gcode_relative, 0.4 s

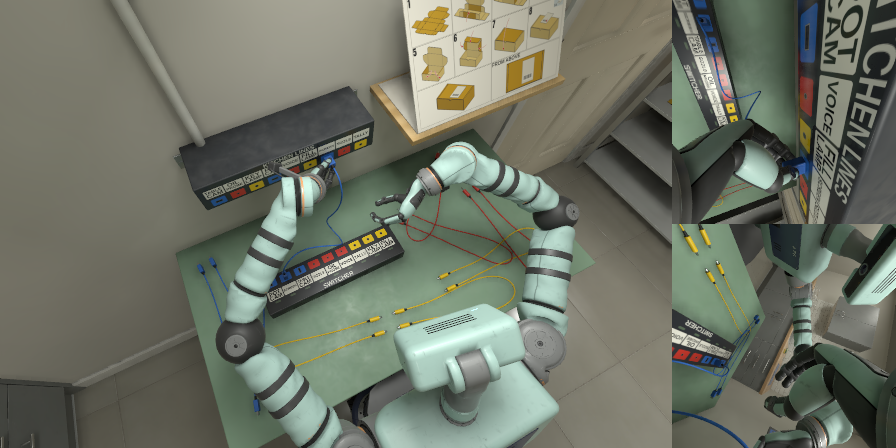R 536 -58 1121, 56 66 -50, -76 65 0, 23, tips 13 21 104, 18 57 105, 4 57 105. L 688 -2 1149, 66 -75 -7, 5 -5 100, 5, tips 12 -29 103, 17 -46 104, 3 -47 105. Base. Camera 212 184 1806, 43 -18 -88, -44 -90 -3

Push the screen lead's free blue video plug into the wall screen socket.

T1 G91 G1 X0.0 Y0.0 Z0.0 A0.0 B0.0 C0.0 S22.7
T2 G91 G1 X0.0 Y0.0 Z0.0 A0.0 B0.0 C0.0 S3.8
T2 M100 (thumb) -7.8 41.0 26.0
T2 M100 (index) 0.7 -26.1 15.1
T2 M100 (middle) -2.7 -16.2 9.5
